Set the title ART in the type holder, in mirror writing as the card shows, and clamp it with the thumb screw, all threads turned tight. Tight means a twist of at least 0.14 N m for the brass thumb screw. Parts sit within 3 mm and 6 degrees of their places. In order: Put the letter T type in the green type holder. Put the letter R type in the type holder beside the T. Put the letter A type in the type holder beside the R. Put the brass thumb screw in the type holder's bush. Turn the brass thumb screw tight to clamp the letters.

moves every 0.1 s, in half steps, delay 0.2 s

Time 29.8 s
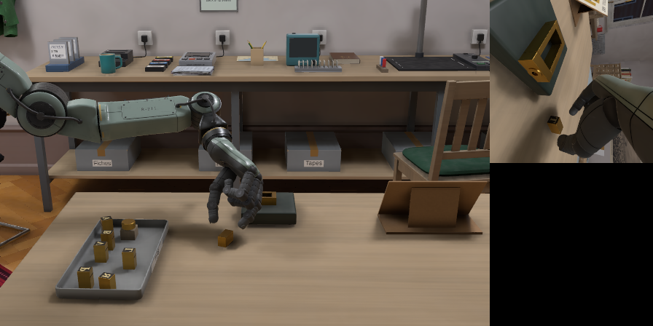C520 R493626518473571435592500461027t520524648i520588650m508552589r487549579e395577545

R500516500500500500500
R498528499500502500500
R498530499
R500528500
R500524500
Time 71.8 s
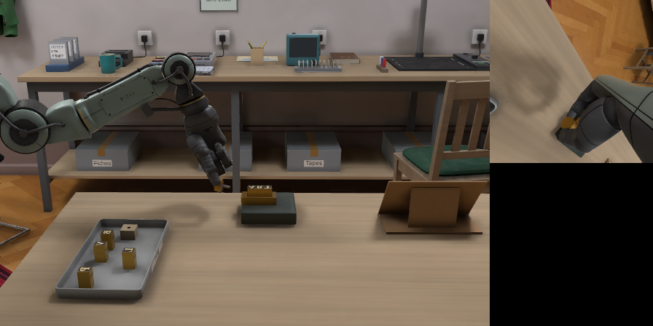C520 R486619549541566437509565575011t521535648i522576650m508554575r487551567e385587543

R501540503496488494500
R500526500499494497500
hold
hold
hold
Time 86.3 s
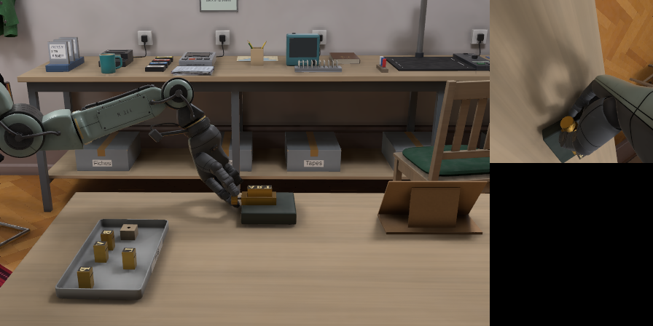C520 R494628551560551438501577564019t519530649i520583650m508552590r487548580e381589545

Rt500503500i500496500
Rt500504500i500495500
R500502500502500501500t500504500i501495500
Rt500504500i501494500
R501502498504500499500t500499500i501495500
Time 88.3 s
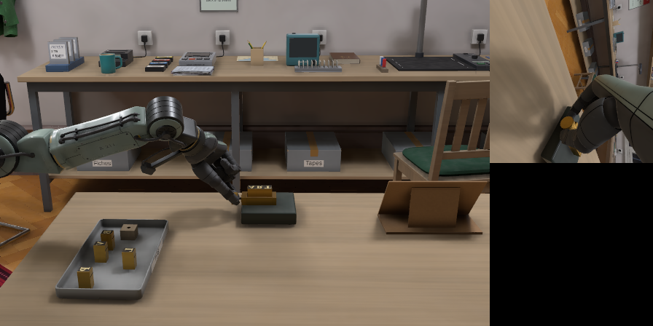C520 R494627550562578493502507600010t519534648i521575650m508553577r487550569e378593527

R500506494539500499500
R500506494539500499500
R500508494539498499500
R500508494539498499500
R500508494539500499500
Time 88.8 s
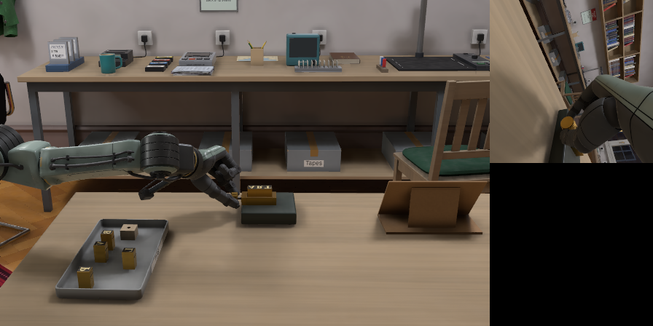C520 R494627549562575522502470595011t519535648i521575650m508554575r487552567e376593520

R499510496538500501500
R499510496538500501500
R501510496536498500500
R501508498522498499500
Rt504517495
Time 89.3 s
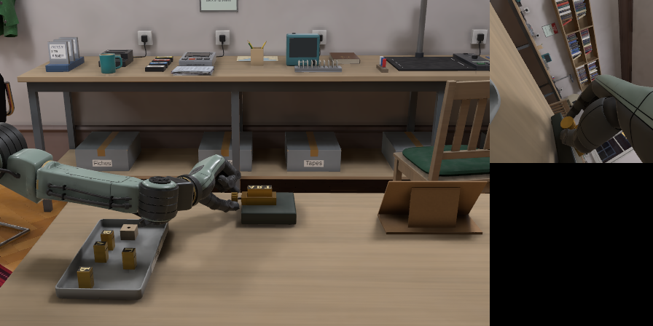C520 R494627548563562547502438578011t519535648i521576650m508554575r487552567e379591515

R499506502500500500500
hold
Rt503513497i502487496
Rt501504499i500495499
R501504503496500501500t500499500i499500500
R500504506483500500500i500501500
R502502507468500501500t500499500
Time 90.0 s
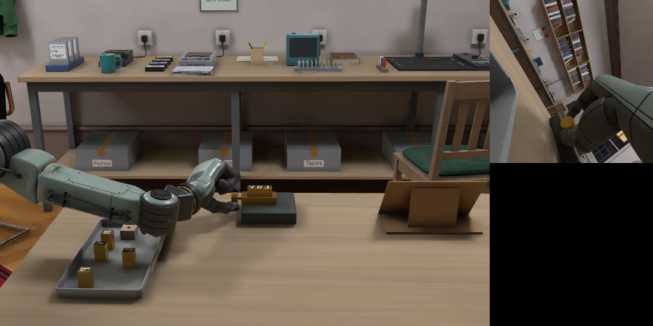C520 R494628548563559551502433574012t519535648i521577651m508554575r487552567e381589514

R502498505463500502500
R501496504463500502500t500497500i500502500
R500498506462500499500t500495500i499506499m500499504r500498503
R500498506462500499500t501495500m500498508r500497507
R500500506463500502500t501498500i499503500m500499510r500497508
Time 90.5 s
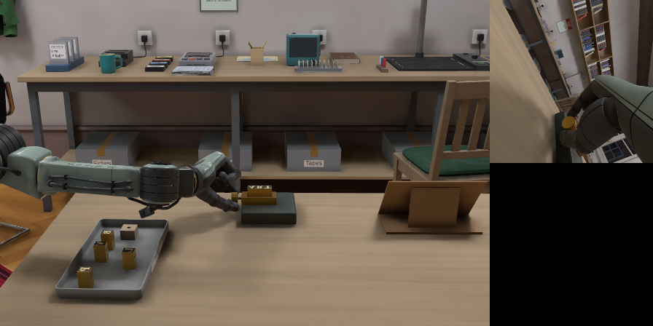C520 R494628549562571534502455590015t519532648i521578651m508554575r487552567e378592517

R502500507463500502500t500501500m500500507r500499507
R502500507461500501500i500499500m500500503r500499505
R500502506461500501500m500500503
R500502506461500501500r500500502
R500502506463500502500m500500503
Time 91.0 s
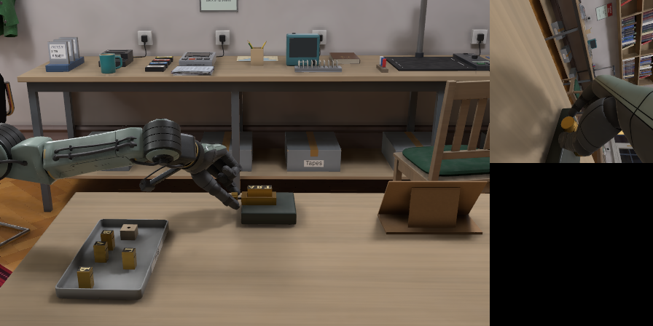C520 R494627549562579503502494600019t519529648i520583650m508552586r487548578e377593524

R501502509463500502500
R501504509461500501500m500501501
R500504506461500501500
R500504506464500500500
R500504506464500500500
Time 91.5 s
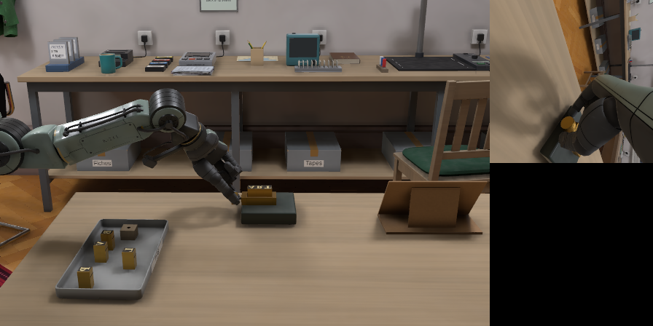C520 R494628550561576478502527596019t519529648i520583650m508552589r487549579e379592530

R500504506461500501500
R500504506461500501500
R500506506461502501500
R500508506463502502500
R500506506466500500500
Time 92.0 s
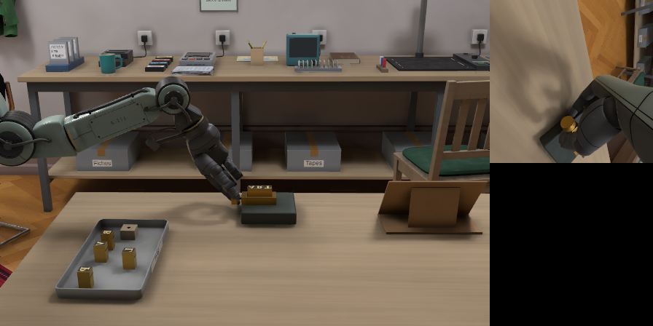C520 R494628550561563453501559581019t519529648i520583650m508553589r487549579e380591539

R499504504478500501500
hold
hold
hold
hold
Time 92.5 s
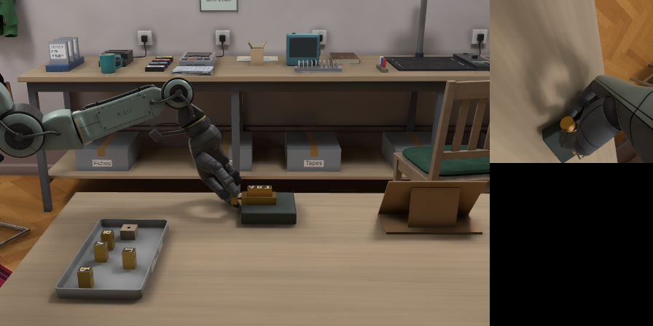C520 R494628551560551438502577564019t519529648i520583650m508553589r487549579e382589545

Ri500499500
Rt500504500i500496500
hold
R501502498502498501500t500504500i500495500
R501502498504498499500t500503500i500495500
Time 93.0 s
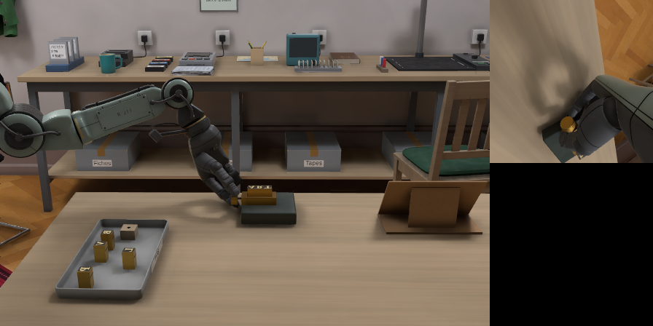C520 R494628551560551438501576565018t519530648i520582650m508553589r487549579e381589545

R501502498509500499500t500498500i500495500
R501502498513500500500t500502500i500498500
R501500496519500500500t501509498i501492498m500500498r500500498
R499498496528500499500t502517496i502486496m500500496r500500496
R500498494537500498500t502518495i503484494
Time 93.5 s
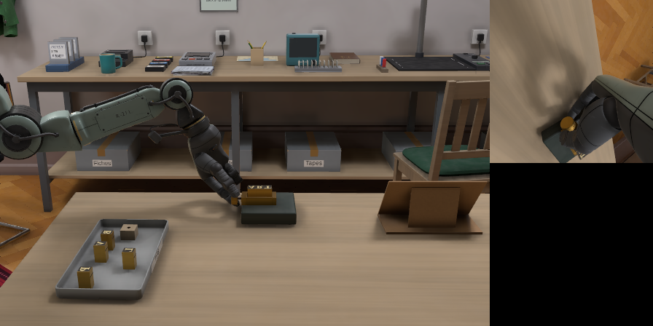C520 R494628551561555442501572569014t519532649i521577650m508553589r487549579e381589543

R500498494539500499500t503519495i503483494m500500496r500500497
R500498494539500499500m500500496r500500497
R500500494539500499500m500500496r500500497
R500500494539500499500t502518495m500500496r500501497
R500500494539500499500m500500496r500501497
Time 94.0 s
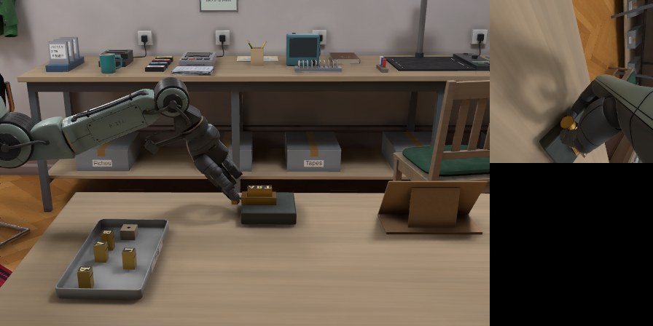C520 R494627550561571465502543590010t519535648i521576650m508553583r487549574e379592533

R500502494539500499500
R500502494539500499500m500500497r500501497
R498502493539498499500
R498504493539498499500m500501498r500501498
R500504494539500499500
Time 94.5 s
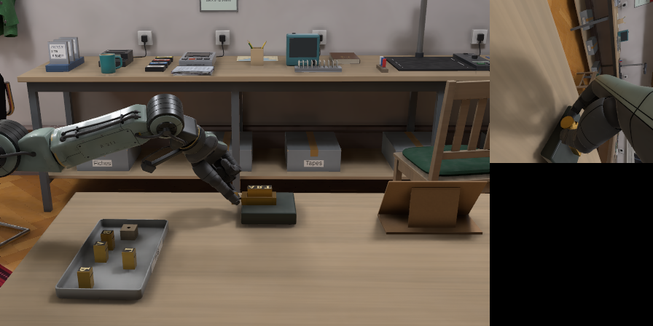C520 R494627550562578493502507600011t519535648i521576650m508553577r487550569e377593525

R500504494539500499500
R500506494539500499500
R500506494539500499500
R500506494539498499500
R500508494539498499500
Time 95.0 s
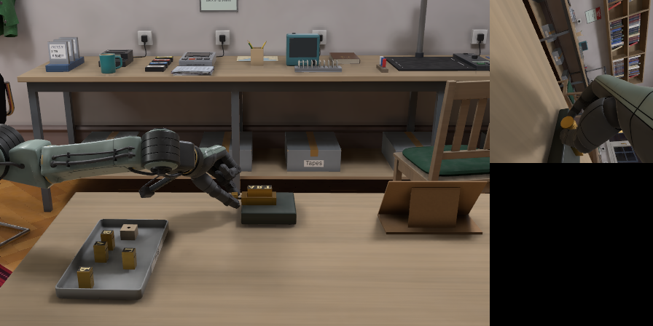C520 R494627549562576519502474597011t519535648i521576650m508554576r487551568e377593520

R499508496538500501500
R499508496538500501500
R499508496537500498500
R501508498522500499500
hold
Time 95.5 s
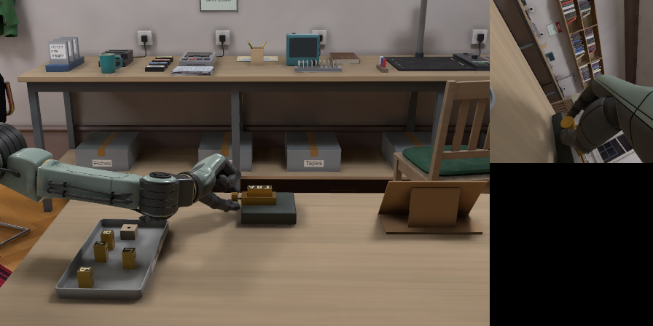C520 R494627548562564545502441581011t519535648i521576650m508554576r487551568e380591515

R499504502500498500500t504517496r500501499
hold
R499504502500500500500
R499504502
hold
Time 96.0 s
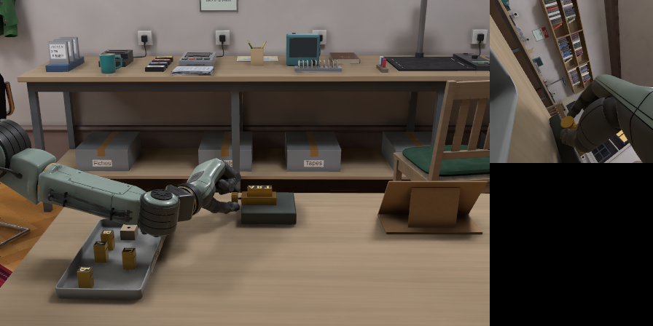C520 R494628548563558552501433574011t520535649i521576650m508554576r487552567e382589513

Rt502513496i502487496
Rt501505499i501495499
R499504502496500501500t500499500i500501500
R501502504483500500500
R502500507468500501500t500499500
R502498505463500502500i500501500
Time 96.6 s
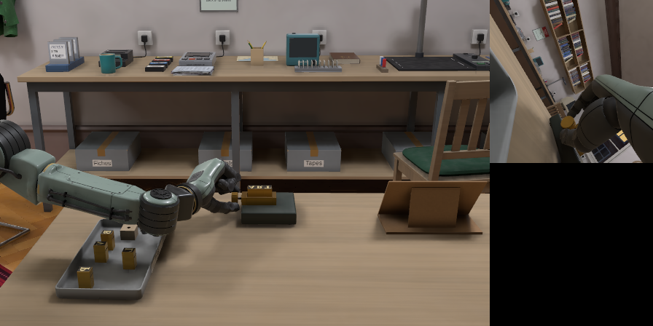C520 R494628548563559551502434575012t519534649i521577650m508554576r487552567e381590514

R501498504463500502500t500497500i499503500
R500498506462500499500t500496500i499504500
R501498504462500499500i500502500
R500500506463500502500t500499500i500501500m500499505r500498505
R502500507463500502500i500501500m500499507r500497507
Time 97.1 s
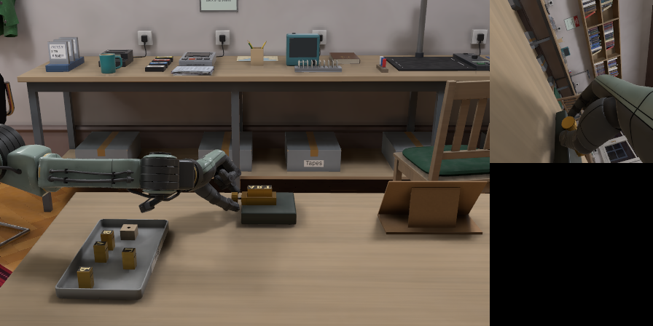C520 R494628549562573528502462593018t519531649i520581650m508554576r487552567e377593518

R501500509461500501500m500500507r500498509
R500500506461500501500m499501505r500499507
R500502506463500502500m499501504r500500505
R502502507463500502500
R502502507461500501500m500500503
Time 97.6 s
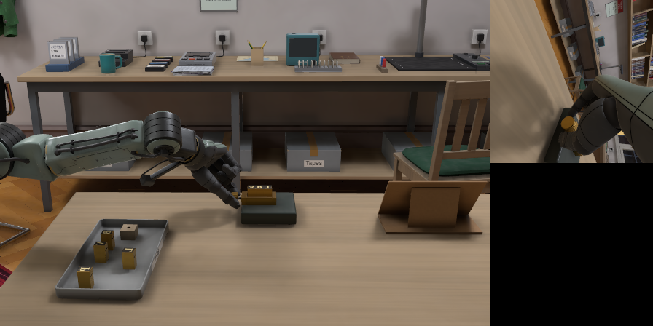C520 R494627549562579500502498600019t519529649i520583650m508553584r487549577e377593524

R500502506461500501500
R497504508463500502500
R499504508464500500500m500499502
R502504507461500501500r500499501
R502506507461500501500
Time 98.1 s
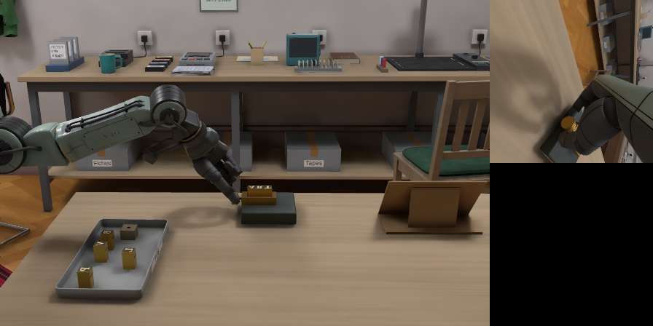C520 R494628550561574473502533594020t519530649i520583650m508553588r487549579e379592532

R500506506461500501500
R498508506461500501500
R500506506464500500500
R501504504466500500500
R501504503478500501500
